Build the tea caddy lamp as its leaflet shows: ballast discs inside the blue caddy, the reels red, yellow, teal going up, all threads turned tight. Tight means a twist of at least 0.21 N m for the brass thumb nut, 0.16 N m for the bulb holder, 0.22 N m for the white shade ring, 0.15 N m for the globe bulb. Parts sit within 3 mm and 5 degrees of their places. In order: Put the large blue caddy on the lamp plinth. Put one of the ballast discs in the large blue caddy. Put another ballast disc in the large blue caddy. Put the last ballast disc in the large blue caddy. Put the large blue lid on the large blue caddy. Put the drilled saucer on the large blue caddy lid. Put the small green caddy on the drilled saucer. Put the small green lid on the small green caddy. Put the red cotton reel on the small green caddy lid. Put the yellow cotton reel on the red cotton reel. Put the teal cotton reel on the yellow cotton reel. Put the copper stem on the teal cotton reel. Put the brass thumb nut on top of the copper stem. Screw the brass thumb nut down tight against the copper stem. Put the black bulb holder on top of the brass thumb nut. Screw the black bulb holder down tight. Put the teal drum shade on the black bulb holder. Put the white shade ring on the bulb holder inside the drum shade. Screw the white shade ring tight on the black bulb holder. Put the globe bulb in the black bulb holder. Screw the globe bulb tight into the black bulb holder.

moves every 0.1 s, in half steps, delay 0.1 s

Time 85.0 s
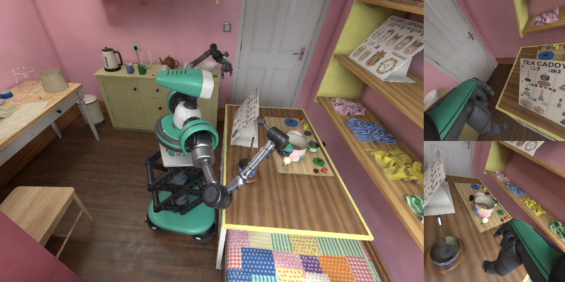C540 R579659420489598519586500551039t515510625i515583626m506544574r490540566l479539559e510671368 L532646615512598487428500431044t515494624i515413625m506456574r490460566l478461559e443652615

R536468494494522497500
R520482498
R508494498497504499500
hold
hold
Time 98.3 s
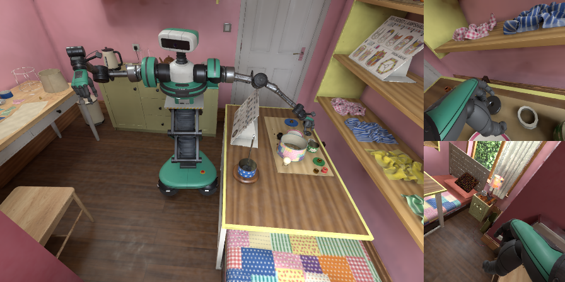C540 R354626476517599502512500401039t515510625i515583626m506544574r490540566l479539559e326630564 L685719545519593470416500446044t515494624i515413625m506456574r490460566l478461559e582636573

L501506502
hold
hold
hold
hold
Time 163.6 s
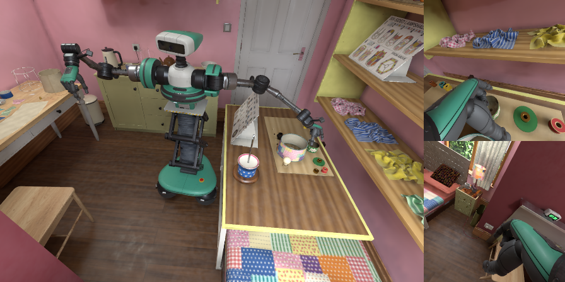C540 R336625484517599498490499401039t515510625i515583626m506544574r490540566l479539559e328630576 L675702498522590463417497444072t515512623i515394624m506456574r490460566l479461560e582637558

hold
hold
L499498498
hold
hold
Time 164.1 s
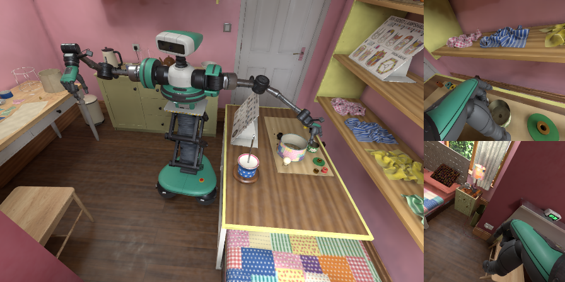C540 R336626484517599498490500401039t515510625i515583626m506544574r490540566l479539559e328630576 L677704505524591467419500441072t515512623i515394624m506456574r490460566l479461560e582637559

hold
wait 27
L501512502t500496502i500503501
L503528505t500493502
L503554505t500489503i500507502m500500498r500500498l500499498
L501570506500498500500t500498501i500502501m500501500r501500500l501500500
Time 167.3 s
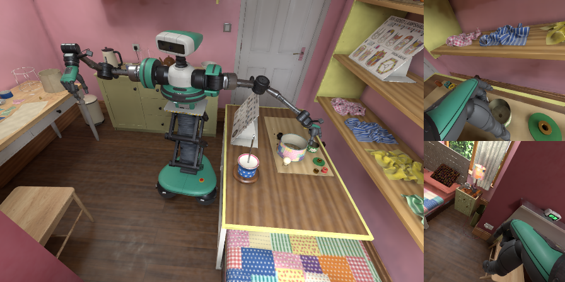C540 R336626485517599498490500401039t515510625i515583626m506544574r490540566l479539559e328630576 L678708505524591467419500441066t515508624i515397625m506456574r490460566l479461560e582638558

L500560504r500500501
L501538502m500500501r500500501l500500501
L500516500
hold
hold
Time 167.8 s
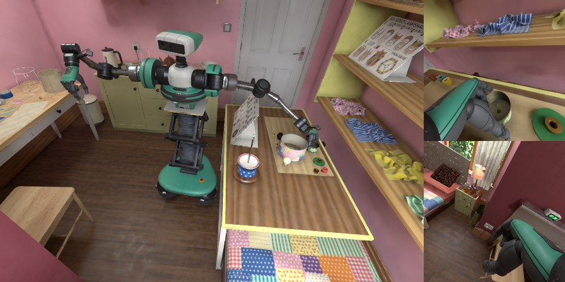C540 R336626484517599498490500401039t515510625i515583626m506544574r490540566l479539559e328630576 L678719506524591467420500440065t515507624i515399625m506456574r490460566l478461560e582641552

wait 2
Lt500495500i500506500
Lt500489500i500512500
Lt500489500i500512500
Lt500490500i500511500
Lt500490500i500505500
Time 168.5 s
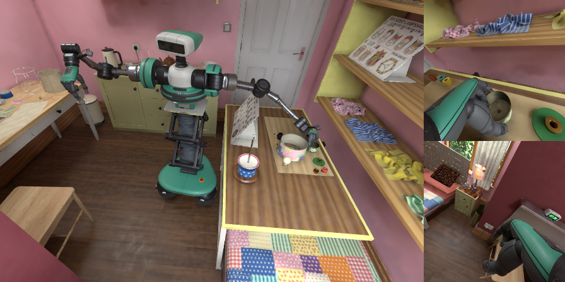C540 R336626484517599498490500401039t515510625i515583626m506544574r490540566l479539559e328630576 L678719506524591467420500440048t516497625i515411625m506456574r490460566l478461560e582641552

Lt500496500i500505500
Lt500498500i500503500
Lt500495500i500509500m500500498r500500498l501500498
Lt500489500i500513500m500500497r500500497
Lm500500497r500500497l501500497
L500486500t501488500m500500497r500500497
L500462500m500500497r500500497l501500497
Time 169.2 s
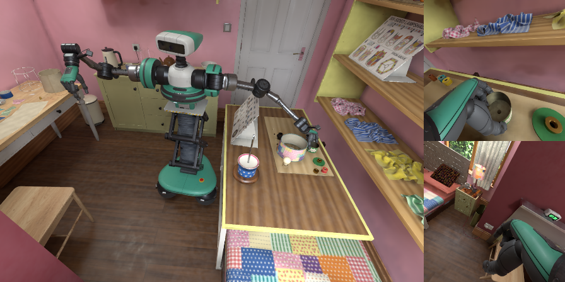C540 R336626484517599498490500401039t515510625i515583626m506544574r490540566l479539559e328630576 L678719506524591467420500440043t515494625i515415625m506456572r490460564l479461558e582641552

L500434491499504498500m500500497r500500497
L495414475499508498500m500500497r500500497l500500498
L490410448500518500500m500500497r500500497l500500498
L485418419500528500500
L477430401500536500500t500488500m500500497r500499498l500499498e501496486
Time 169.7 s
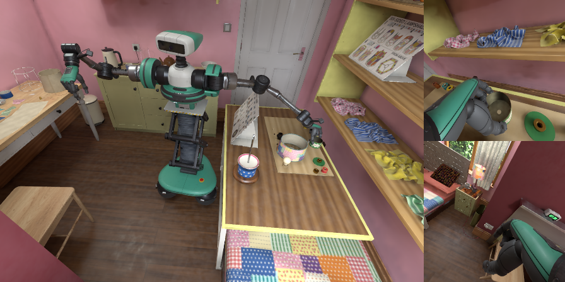C540 R336626485517599498490500401039t515510625i515583626m506544574r490540566l479539559e328630576 L677703501523591466416500445043t515494625i515415626m506456567r491460559l479461554e582636558

L467436395500542500500
L452438401500548500500
L440436412500552500500i501512499m500499498r499499499l500499499
L427434426500554500500
L417432436498556501500
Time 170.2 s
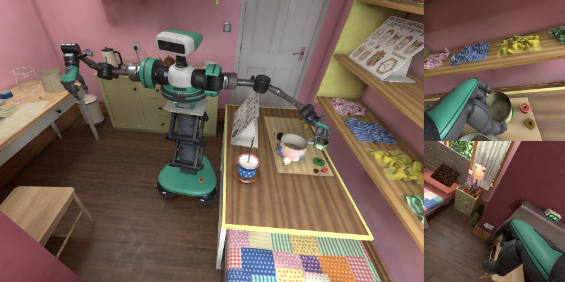C540 R336626484517599498490500401039t515510625i515583626m506544574r490540566l479539559e328630576 L667687477509592461402500479043t515494625i515415625m506456564r490459557l479459552e583634556

L408432448498558501500r500499499l500499499
L403434460498558501500e494508535
L399436469500558500500e492512532
L396436473499556503500
L391438476501556502500
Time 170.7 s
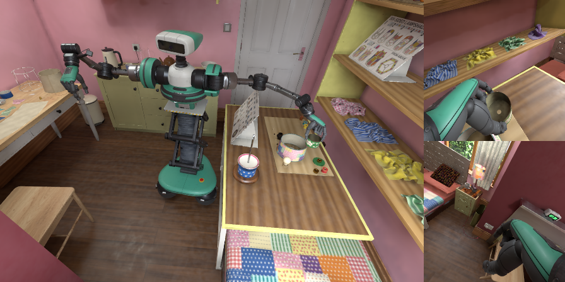C540 R336626484517599498490500401039t515510625i515583626m506544574r490540566l479539559e328630576 L644670464490592461404501527044t515494625i515415625m506455563r490458556l478458551e581635564

L390438478499556503500
L389442481499556503500
L388444484500556504500
L386446483501556502500e504510486
L385450481501556502500
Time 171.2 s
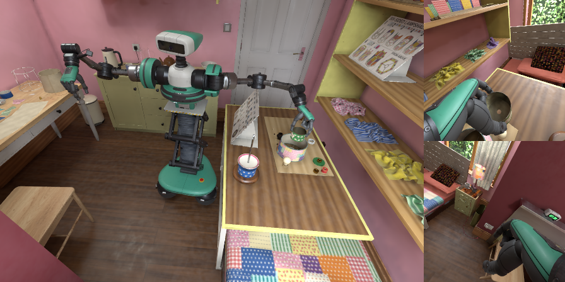C540 R336626485517599498490500401039t515510625i515583626m506544574r490540566l479539559e328630576 L616655459473592470427501568044t515494625i515415625m506455563r490458556l478458551e581635567

L382454481501556502500
L381460479502556504500
L385466479502552504500
L397476479500546504500
L417488482499536503500
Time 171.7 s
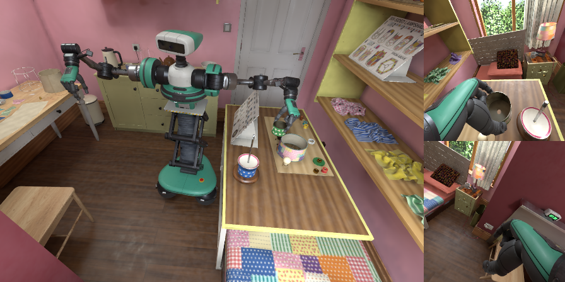C540 R336626485517599498490500401039t515510625i515583626m506544574r490540566l479539559e328630576 L587644455463592486466500594044t515494625i515415625m506455563r490458556l478458551e582635560

L438496486501526502500
L461502492501516502500
L482502496
Le501506497
hold
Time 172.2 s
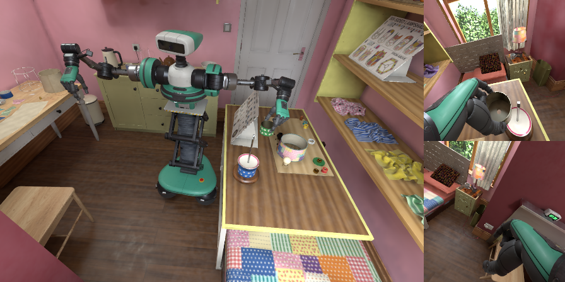C540 R336626484517599498490500401039t515510625i515583626m506544574r490540566l479539559e328630576 L573642452460592494486500599044t515494625i515415625m506455563r490458556l478458551e583634556

hold
L485498497
L467498493
L441500489
L431500486
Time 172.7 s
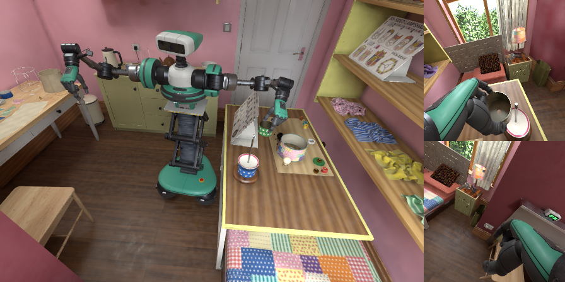C540 R336626484517599498490500401039t515510625i515583626m506544574r490540566l479539559e328630576 L570642451460591494486500599044t515494625i515415625m506455563r490458556l478458551e583634555

L438504486
L456504490
L479502495
L493500499
L500500500
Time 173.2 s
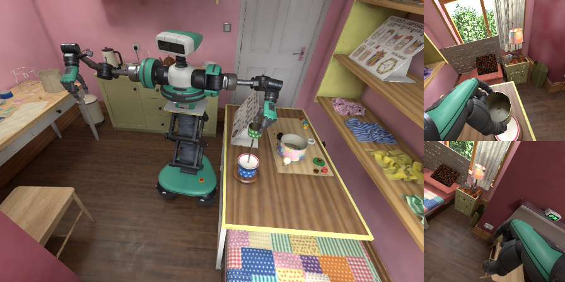C540 R336626484517599498490500401039t515510625i515583626m506544574r490540566l479539559e328630576 L557643448460592494486500599044t515494625i515415625m506455563r490458556l478458551e583633553

hold
hold
L500502500
L500506500
L501510502
L501510502
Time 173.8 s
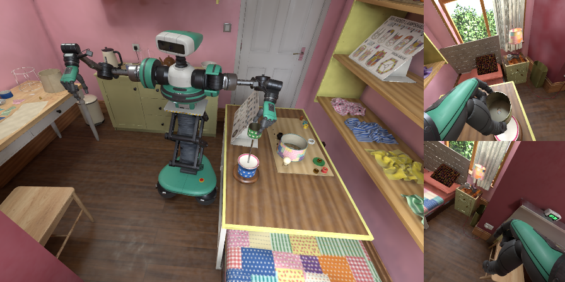C540 R336626484517599498490500401039t515510625i515583626m506544574r490540566l479539559e328630576 L557644448460591494486500599044t515494625i515415625m506455563r490458556l478458551e583633554

L500510500
L500506500
hold
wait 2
L500510500
L500528500
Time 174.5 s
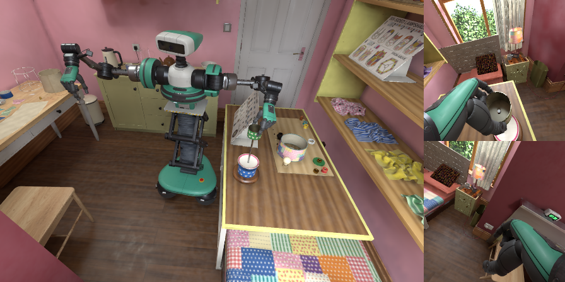C540 R336626484517599498490500401039t515510625i515583626m506544574r490540566l479539559e328630576 L557646448460591494486500599044t515494625i515415625m506455563r490458556l478458551e583633554

L500552500
L501568502
L501582502
L503588501
L503594501
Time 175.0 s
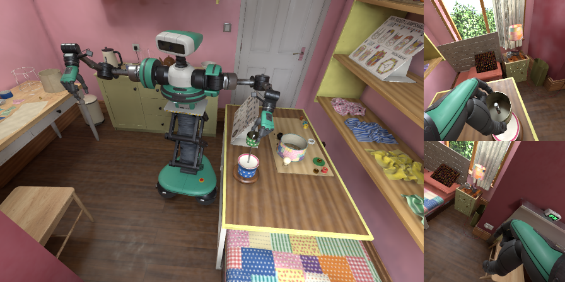C540 R336626484517599498490500401039t515510625i515583626m506544574r490540566l479539559e328630576 L557659448460591494486500599044t515494625i515415625m506455563r490458556l478458551e583633558

L501594502
L501594502
L501594502
L502584499
L503570501
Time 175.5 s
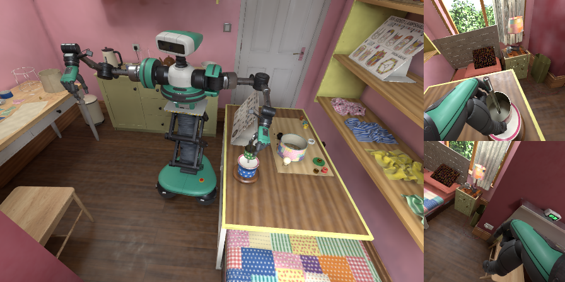C540 R336626484517599498490500401039t515510625i515583626m506544574r490540566l479539559e328630576 L558683448460591494486500599044t515494625i515415625m506455563r490458556l478458551e582633560

L502550499
L501532502
L500516500
hold
hold
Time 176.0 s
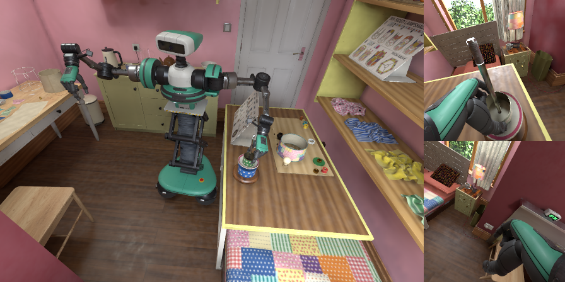C540 R336626484517599498490500401039t515510625i515583626m506544574r490540566l479539559e328630576 L558695448460591494486500599044t515494625i515415625m506455563r490458556l478458551e583632558

hold
Lt500491500i501508500r500499500
Lt500498500i500502500r500499500
Lt500501500i500499500r500501500
Lt500501500i500499500r500501500
Lt500502500i500498500
Lt500502500i500498500
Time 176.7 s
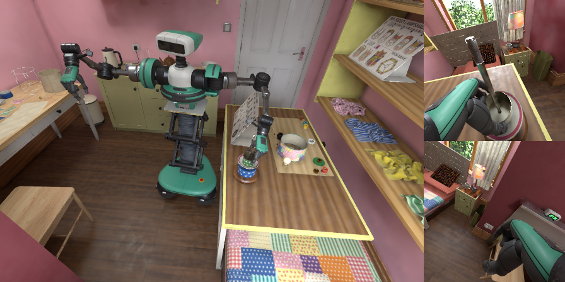C540 R336626484517599498490500401039t515510625i515583626m506544574r490540566l479539559e328630576 L558695448460591494486500599046t516496625i515413625m506455563r490458556l478458551e583632558

Lt500507500i500492500m500501502r500500502l500501501
Lt500507500i500491500m500501506r500500504l500502504
Lt499505500r500501503l501503504
Lt499501500m500500506r500501506l501501505
Lm500500506
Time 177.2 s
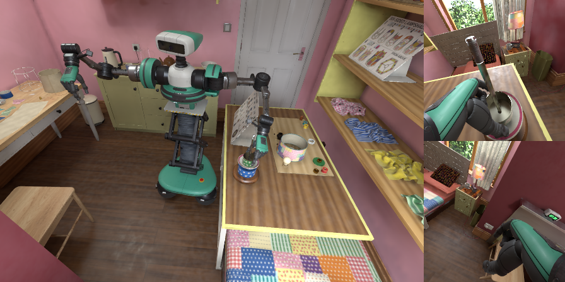C540 R336626484517599498490500401039t515510625i515583626m506544574r490540566l479539559e328630576 L558695448460591494486500599058t515503625i515404625m506456567r490459559l478460554e583632558

Lm500500505r500500504l500500503
L505496502l500501502
L523482504500502500500r500500502l500500502
L543466504500504500500m500500501
L561444498500510500500l500500501
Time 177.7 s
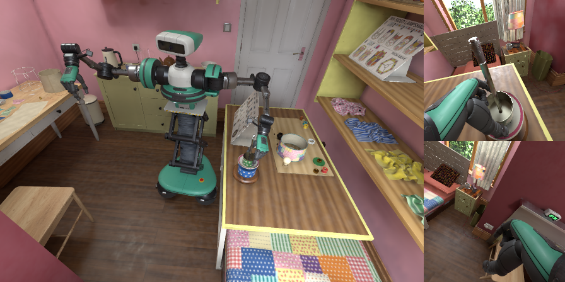C540 R336626484517599498490500401039t515510625i515583626m506544574r490540566l479539559e328630576 L560694448460592495486500599058t514503625i515403625m506456574r490459565l478461558e583632558

L569426492500518500500
L564402479500528500500
L551388468500538500500
L534378458501546502500
L522380456501548502500
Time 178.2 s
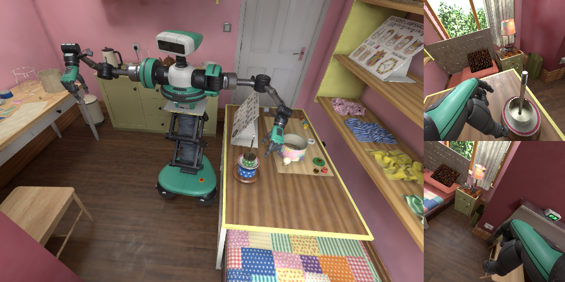C540 R336626485517599498490500401039t515510625i515583626m506544574r490540566l479539559e328630576 L575674446460592502504500600058t514503625i515403625m506456574r490459566l478461559e583633552

L511392457502542499500
L506410465502536499500
L502430474500528500500
L499450482500520500500
L499474489500510500500
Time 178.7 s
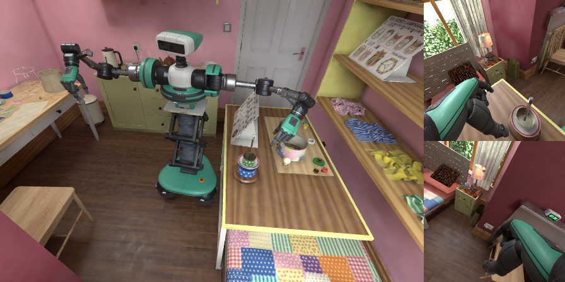C540 R336626484517599498490500401039t515510625i515583626m506544574r490540566l479539559e328630576 L578649437462591515538500593058t514503625i515403625m506456574r490459566l478461559e580627527

L500490496
hold
hold
hold
B503500501
B508500503
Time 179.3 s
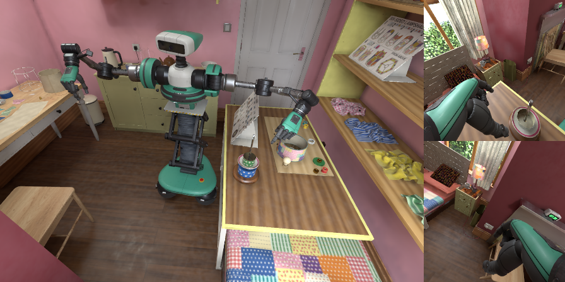C540 R336626485517599498490500401039t515510625i515583626m506544574r490540566l479539559e328630576 L578645436463591517542500591058t514503625i515403625m506456574r490459566l478461559e579625523

B516501507
B524502511
B532502514
B538502516
B542502517
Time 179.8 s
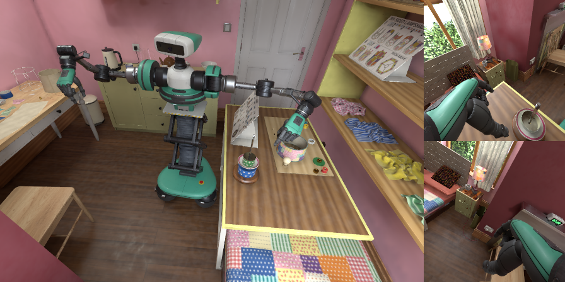C540 R337626473517599498492499400039t515510625i515583626m506544574r490540566l479539559e327630564 L580645431462591516539500592058t514503625i515403625m506456574r490459566l478461559e579625518

B543503518
B542503519
B541503518
B537502516
B532501513
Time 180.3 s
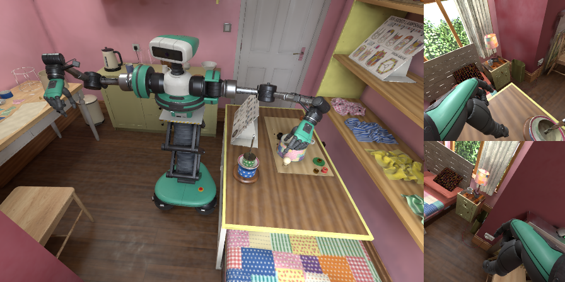C540 R341626444517599499499500400039t515510625i515583626m506544574r490540566l479539559e325630535 L586645417462591514534500594058t514503625i515403625m506456574r490459566l478461559e580625505

B525501511
B517501507
B508501504
hold
hold
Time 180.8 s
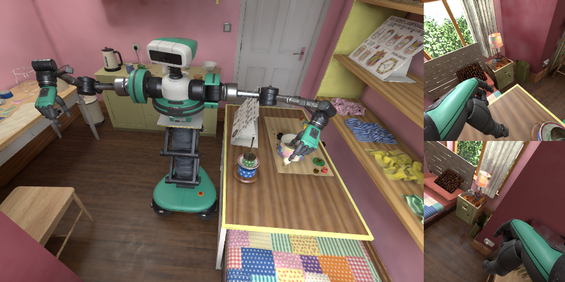C540 R344626429517599500502500400039t515510625i515583626m506544574r490540566l479539559e325630520 L590646410461591513531500595058t514503625i515403625m506456574r490459566l478461559e580625498

hold
hold
hold
hold
hold
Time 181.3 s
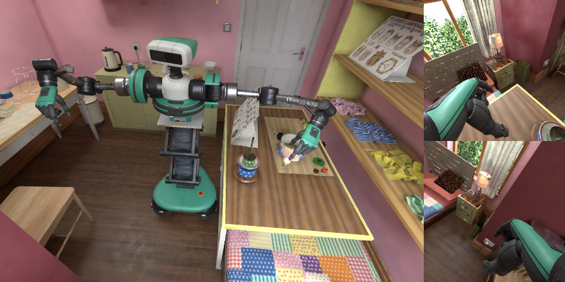C540 R344626429517599500502500400039t515510625i515583626m506544574r490540566l479539559e325630519 L590645411461591512530500595058t514503625i515403625m506456574r490459566l478461559e580625498

hold
hold
hold
R499504498 L500504500
R499518498e500526491 L499518498e500522496
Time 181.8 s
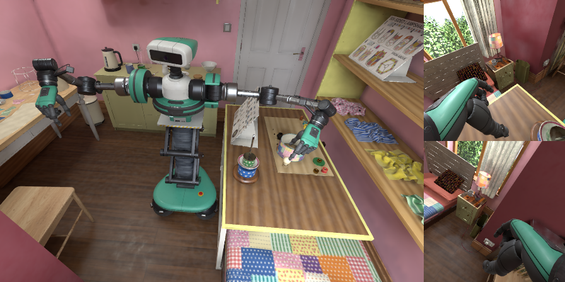C540 R344626429517599500502500400039t515510625i515583626m506544574r490540566l479539559e325630520 L590645411461591512530500595058t514503625i515403625m506456574r490459566l478461559e580625498

R501538497e500556479 L501536497502500499500e501544493
R501554497502500499500e501582470 L501552497e501560493
R500550496e502582467 L501546497e501558497
R500540500e503574469 L500538500e503550501
R501524506498500501500e503556473 L500522504e503536501
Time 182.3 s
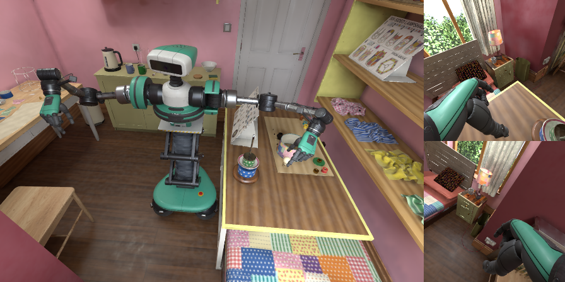C540 R344637428517598501502500400039t515510625i515583626m506544574r490540566l479539559e325644514 L590656410462591513530499595058t514503625i515403625m506456574r490459566l478461559e580635497

R500504509e503528485 L498504505497500499500e502516504
Re501508493 Le502502504
hold
hold
R499502498
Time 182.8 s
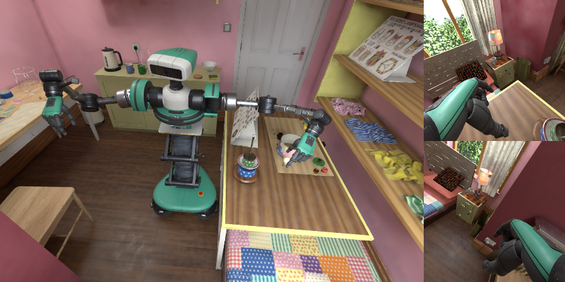C540 R344638430517599500502499400039t515510625i515583626m506544574r490540566l479539559e326652511 L590657411462592512530500595058t514503625i515403625m506456574r490459566l478461559e581640497

L502502499i500502500
L517510506500494500500t500494500i500508500
L535524515500486500500t500490500i500513500
L560540526500476500500t500490499i500512500
L576552531500470500500t500491499i500505500
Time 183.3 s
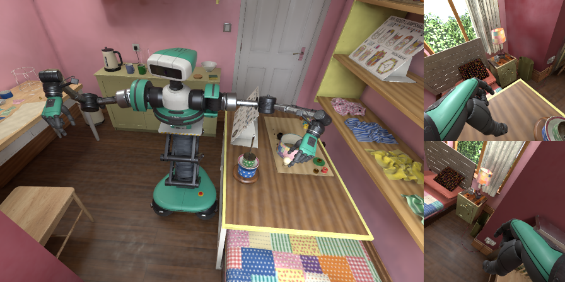C540 R344638429517599500502499400039t515510625i515583626m506544574r490540566l479539559e326652511 L594660412461592510525500597045t515496625i515414625m506456574r490459566l478461559e581640499

L591560537500464500500t500492500i500505500
L597564540500462500500t500497500i500506500m500500499
L600564545500458500500t501500500i500501500m501500500
L601564547500458500500t500501500i500501500m501500500
L600564550502456499500t500495500i500505500m500500499
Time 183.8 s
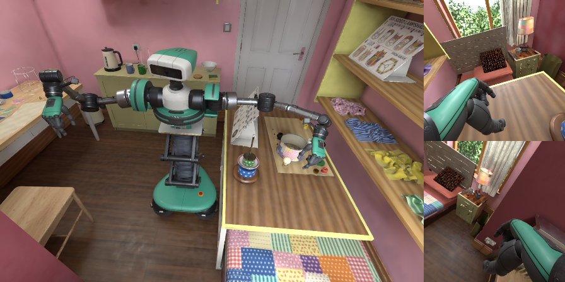C540 R344638429517599500502499400039t515510625i515583626m506544574r490540566l479539559e326652511 L617675422459591497493500600035t515488624i515420625m506456574r490459566l478461559e582641508

L600562550501456497500t500497500i500501500m499500500
L601560554501454497500t500495500i500504500
L598558558499452498500t500501500i500497500m500500501
L597554565500450500500t500501500
L594548571499448498500
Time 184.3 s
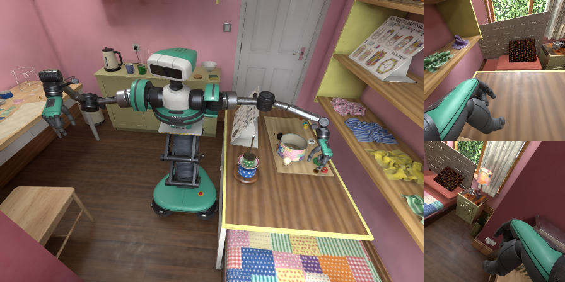C540 R344638429517599500502499400039t515510625i515583626m506544574r490540566l479539559e326652511 L642691435463591482455500589030t515485624i515422625m506456574r490459566l478461559e582642513

L586534581501446497500
L574520589501442497500e495502562
L553502596502442499500e487486585
L533488601500442500500
L524492594499444498500
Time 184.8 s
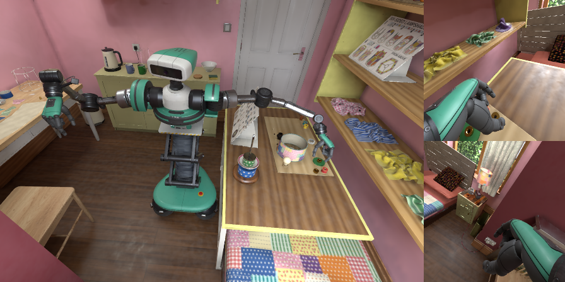C540 R344638429517599500502499400039t515510625i515583626m506544574r490540566l479539559e326652511 L661697456476592468419499558032t515486624i515421625m506456574r490459566l478461559e580642524

L529510582499444498500
L543540565500444500500
L557564553500442500500
L557578537500450500500
L551578527500458500500
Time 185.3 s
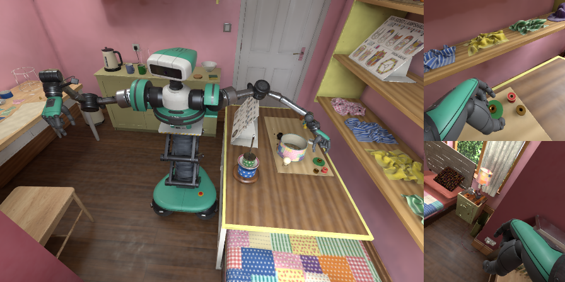C540 R344638430517599500502499400039t515510625i515583626m506544574r490540566l479539559e326652511 L671705474494591460401500513032t515486624i515421625m506456574r490459566l478461559e577635534

L538566515502472499500
L525550509502482499500
L514530504
hold
hold
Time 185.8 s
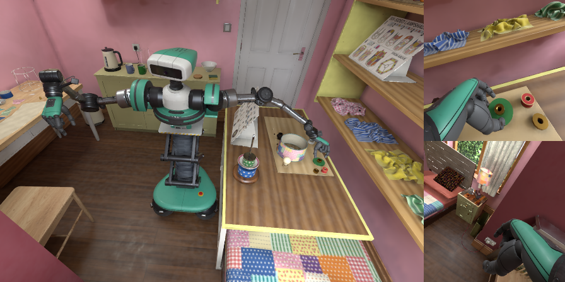C540 R344638429517599500502499400039t515510625i515583626m506544574r490540566l479539559e326652511 L679718477501591459400499495032t515486624i515421625m506456574r490459566l478461559e580641524

hold
L500514496t500498500i500501500
L499528494t500494500i500506500m500500499r500500499l501500499
L499534494t500498500i500502500m499500500r500500501l501500500
L501528497t500496500i500504500m500500499r499500500
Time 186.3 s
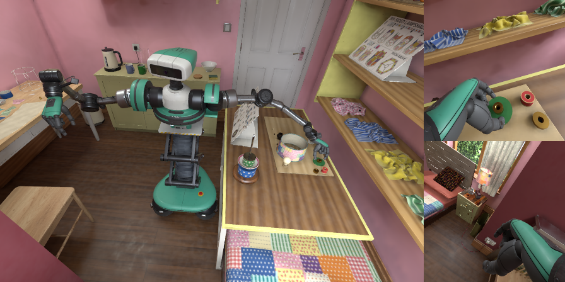C540 R344638430517599500502499400039t515510625i515583626m506544574r490540566l479539559e326652511 L678721476501591460400500495028t515483624i515424625m506456574r490460565l479461559e581643523

L499518498t500501500i500499500m500500501r500500501l500500501
Li500499500
Lt500502500i500498500
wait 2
Lt499495500i499505500
Lt499489500i499511500
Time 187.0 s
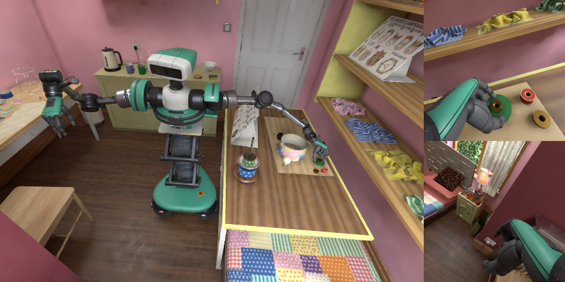C540 R344638430517599500502499400039t515510625i515583626m506544574r490540566l479539559e326652511 L679724476502591459400500495027t516483624i515424625m506456575r490460566l479461560e581645521

Lt499488500i500512500
Lt500489500i501513500
Lt500499499i501504499m500500499
Lt500497499i501507498m500500498r500500498l500500498
Lt500492497i501510496m500500497r500500497
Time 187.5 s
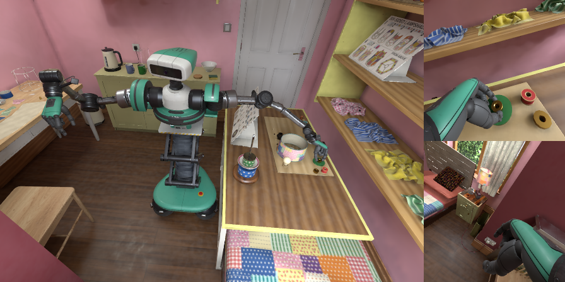C540 R344638430517599500502499400039t515510625i515583626m506544574r490540566l479539559e326652511 L679724476502591459400500495012t515472625i515434626m506456575r490460566l479461560e581645521

Lt500490497i501510497m500500497l501500497
Lt500490498i501510498m500500497r500500497l501499497
Li501510498m500500497r500500497
Lm500500497l501500498
Lm500500497r499500497l500500498
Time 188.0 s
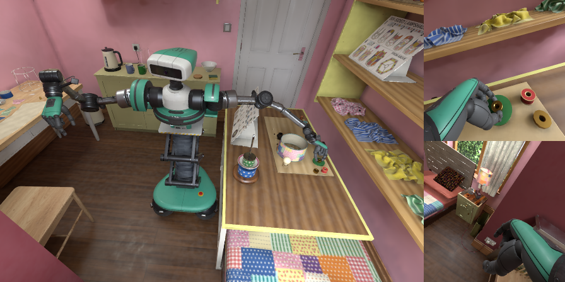C540 R344638430517599500502499400039t515510625i515583626m506544574r490540566l479539559e326652511 L679724476502591460400500495010t516471624i515435625m506456570r491460562l479460556e581645521

hold
Lm500500497r500500497l500500498
hold
Lm500500497r500499498l500499498
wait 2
L500490500m500499498r500499499l500499499
L500466500
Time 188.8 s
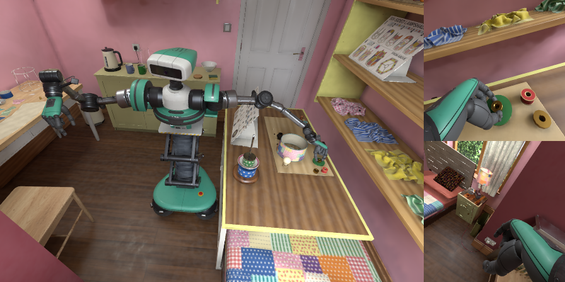C540 R344638430517599500502499400039t515510625i515583626m506544574r490540566l479539559e326652511 L679724476502591460400500495010t515471624i515435625m506456564r490459557l478459552e581645521

L492438493500504500500t501492498i502508498r500499499
L476420481500510500500t501496499i501505499r499499499
L451426461500522500500t501494499i501506499m500500501r499499500
L426450440500536500500t501493498i501507498
L407470430498548501500t501492498i501509498
